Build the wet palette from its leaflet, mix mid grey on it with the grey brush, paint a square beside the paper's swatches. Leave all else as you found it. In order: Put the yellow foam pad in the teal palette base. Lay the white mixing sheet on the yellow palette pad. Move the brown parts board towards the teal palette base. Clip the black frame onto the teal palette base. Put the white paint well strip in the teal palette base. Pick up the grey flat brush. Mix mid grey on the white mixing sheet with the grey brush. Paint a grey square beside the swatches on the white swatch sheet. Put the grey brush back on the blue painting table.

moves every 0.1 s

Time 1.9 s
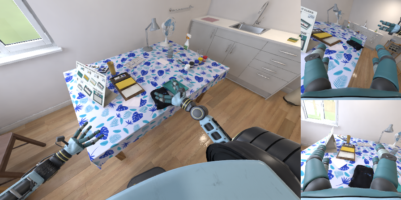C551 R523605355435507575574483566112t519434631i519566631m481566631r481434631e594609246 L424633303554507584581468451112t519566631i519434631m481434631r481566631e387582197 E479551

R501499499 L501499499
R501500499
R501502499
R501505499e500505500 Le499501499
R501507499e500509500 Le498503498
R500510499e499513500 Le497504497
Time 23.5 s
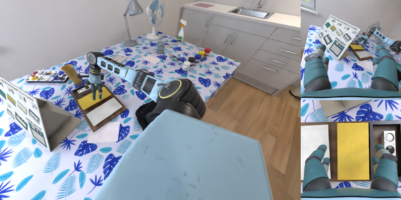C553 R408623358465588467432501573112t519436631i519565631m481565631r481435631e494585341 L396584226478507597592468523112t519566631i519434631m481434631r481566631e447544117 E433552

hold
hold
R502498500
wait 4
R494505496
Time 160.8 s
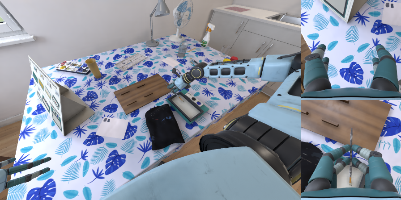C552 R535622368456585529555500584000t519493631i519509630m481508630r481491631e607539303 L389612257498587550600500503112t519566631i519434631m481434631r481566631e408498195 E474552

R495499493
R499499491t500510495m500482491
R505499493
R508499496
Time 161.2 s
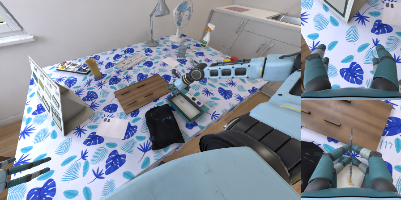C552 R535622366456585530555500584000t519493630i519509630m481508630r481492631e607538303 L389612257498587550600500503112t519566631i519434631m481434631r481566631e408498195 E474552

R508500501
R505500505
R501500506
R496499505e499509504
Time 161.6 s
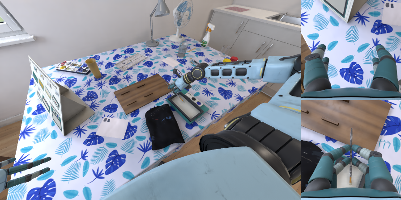C552 R536622368456585529555500584000t519493630i519509630m481508630r481492631e608539302 L389612257498587550600500503112t519566631i519434631m481434631r481566631e408498195 E474552

R493499501e498505504
R492499497
R496499493
R500499492
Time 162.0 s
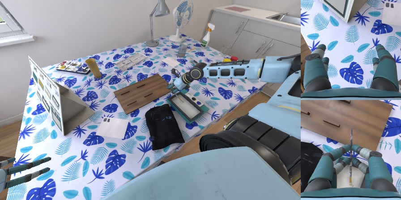C552 R535621367456585529555500584000t519493630i519509630m481508630r481492631e607540303 L389612257498587550600500503112t519566631i519434631m481434631r481566631e408498195 E474552

R503499495
R504498499
R502492499
R498486496
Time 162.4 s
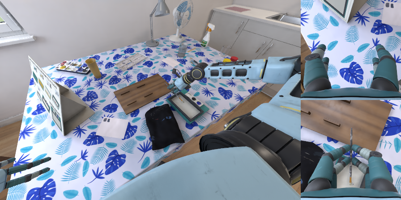C552 R535620367456585529555500584000t519493630i519509630m481508630r481492631e608540302 L389612257498587550600500503112t519566631i519434631m481434631r481566631e408498195 E474552

R495483492
R493485488
hold
R497495494
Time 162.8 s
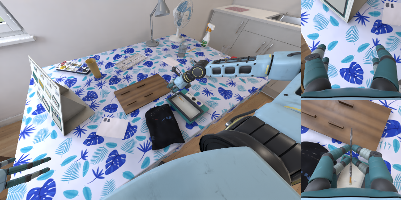C552 R534616364456585530555499584000t519493630i519509630m481508630r481492631e608536301 L389612257498587550600500503112t519566631i519434631m481434631r481566631e408498196 E474552

hold
hold
hold
R502506503
R503513506
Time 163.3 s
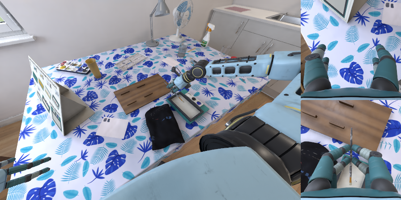C552 R533616364456585529555500584000t519493630i519509630m481508630r481492631e608536301 L389612257498587550600500503112t519566631i519434631m481434631r481566631e408498195 E474552

R504517506
R504515504
R506509502
R507504501
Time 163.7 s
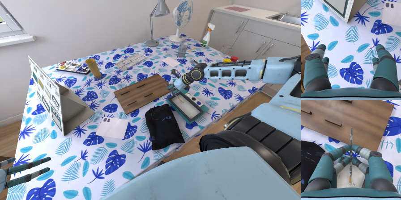C552 R535621366456585529555500584000t519493630i519509630m481508630r481492631e608540302 L389612257498587550600500503112t519566631i519434631m481434631r481566631e408498195 E474552

R507500503
R505500505
R500499506
R496500506e499509504
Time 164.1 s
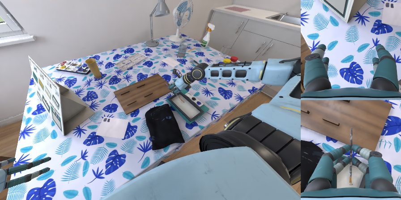C552 R536622367456585529555500584000t519493630i519509630m481509630r481492631e609542302 L389612257498587550600500503112t519566631i519434631m481434631r481566631e408498196 E474552

R493499502e498504504
R493499497e498502503
R496499493e501502499
R500498491e504504495
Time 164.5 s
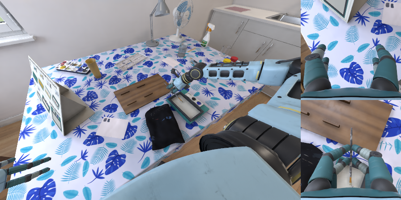C552 R534622368456585529555500584000t519493630i519509630m481508630r481492631e608543302 L389612257498587550600500503112t519566631i519434631m481434631r481566631e408498195 E474552

R502490492e505501493
R504482496e503492493
R514480502e503484491
R529482508e503481489
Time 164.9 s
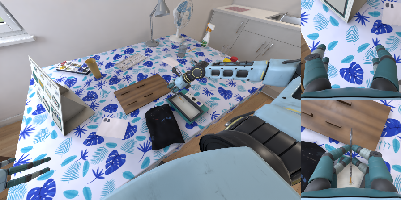C552 R535619366456585530555499584000t519493630i519509630m481509630r481492631e609542300 L389612257498587550600500503112t519566631i519434631m481434631r481566631e408498195 E474552

R541488513e504484488
R546494515
R540501513
R530506510
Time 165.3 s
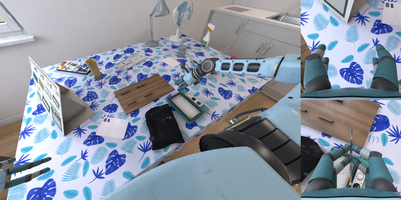C552 R548615371455585529555500584000t519493630i519509630m481509630r481492630e611538296 L389612257498586550600500503112t519566631i519434631m481434631r481566631e407498195 E474552

R518509505
R509510502
R505507500
hold
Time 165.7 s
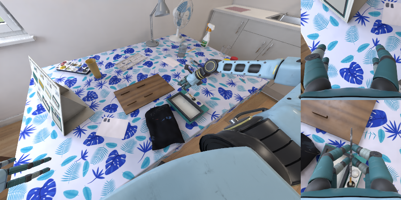C552 R553618373456585529555500584000t519493630i519509630m481509630r481492630e612539296 L389612257498587550600500503112t519566631i519434631m481434631r481566631e407498195 E474552

R502501500
R501499501
R499499501
R498499499
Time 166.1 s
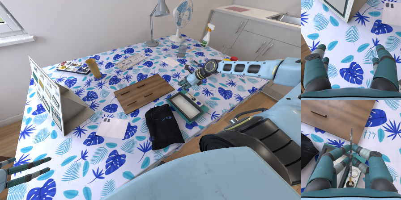C552 R553619373456585529555500584000t519493630i519509630m481509630r481492630e612540296 L389612257498587550600500503112t519566631i519434631m481434631r481566631e407498195 E474552

hold
R499498497
R496493496
R491487494
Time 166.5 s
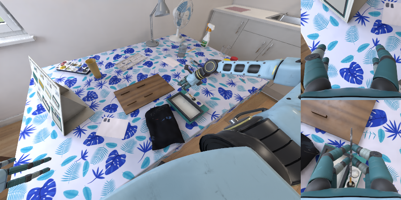C552 R553618373456585529555500584000t519493630i519509630m481509630r481492630e611539296 L389612257498587550600500503112t519566631i519434631m481434631r481566631e407498195 E474552

R477487490
R464491486
R455498483e494504511
R454503483
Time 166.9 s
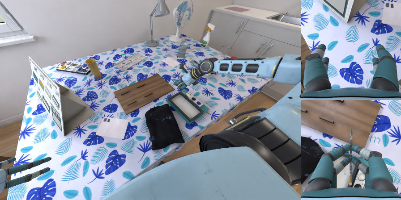C552 R545615370456585529555499584000t519493630i519509630m481509630r481492630e610538297 L389612257498587550600500503112t519566631i519434631m481434631r481566631e407498195 E474552

R466510487
R480515492
R492517496
R498514498
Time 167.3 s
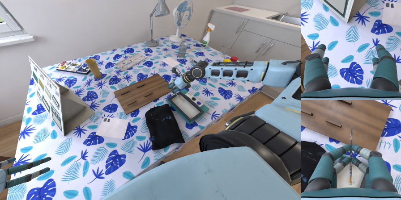C552 R535619366456585529555500584000t519493630i519509630m481509630r481492630e610544300 L389612257498587550600500503112t519566631i519434631m481434631r481566631e408498195 E474552

R503508500
R506504500r500519490e501504499
R507501503e502507498
R505500505
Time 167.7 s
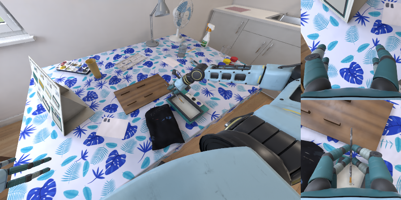C552 R536622366456585529555500584000t519493630i519509630m481509630r481492631e610547300 L389613257498587550600500503112t519566631i519434631m481434631r481566631e407499195 E474552

R501499506e505539494
R497499506e503553492
R494499502
R493499497
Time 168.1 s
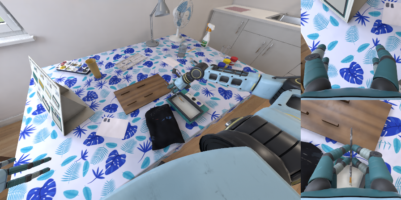C552 R536622368456585529555500584000t519493630i519509630m481509630r481492631e611559298 L389612257498587550600500503112t519566631i519434631m481434631r481566631e408498195 E474552

R495499493e500495501
R499500490e499471505
R503500492e498458506 Le500500501
R507500495e497456505
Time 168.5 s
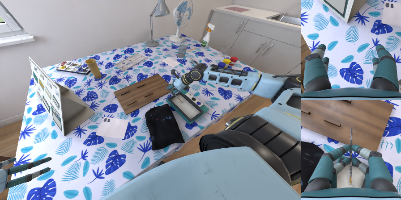C552 R534622366456585529555499584000t519493630i519509630m481509630r481492631e611554299 L389613257498586550600500503112t519566631i519434631m481434631r481566631e407499195 E474552

R507499498e497469503
Re497482502
hold
hold
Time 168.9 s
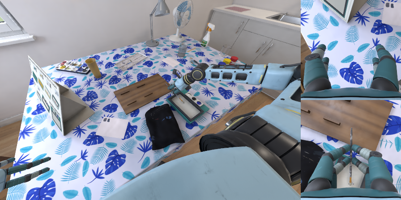C552 R536621366456585530555500584000t519493630i519509630m481509630r481492631e610545300 L389612257498587550600500503112t519566631i519434631m481434631r481566631e408498196 E474552

hold
hold
R501499502
R502499505
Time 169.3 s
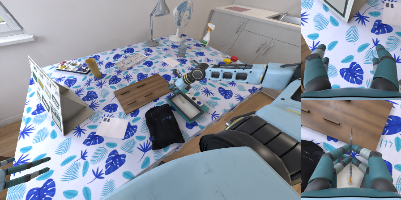C552 R536621366456585529555500584000t519493630i519509630m481509630r481492631e610545300 L389612257498587550600500503112t519566631i519434631m481434631r481566631e408498196 E474552

R501499507e504534497
R496499506e503550494
R493499502e501545495
R491500497e499527498
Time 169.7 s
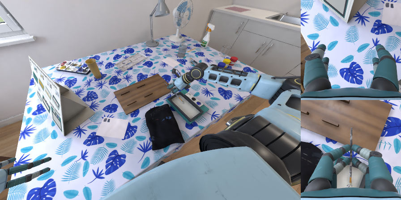C552 R535622368456585529555500584000t519493630i519509630m481509630r481492631e611558298 L389613257498587550600500503112t519566631i519434631m481434631r481566631e407499195 E474552

R495499493e500499500
R499499491e500476503
R504499492e500467503 Le498500499
R507500495e498469504
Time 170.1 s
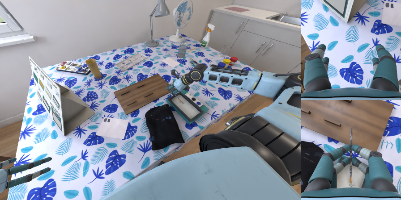C552 R535622366456585529555500584000t519493630i519509630m481509630r481492631e611555299 L389613257498587550600500503112t519566631i519434631m481434631r481566631e407499195 E474552

R508499501 Le503500502
R506500505
R501500507
R497499506
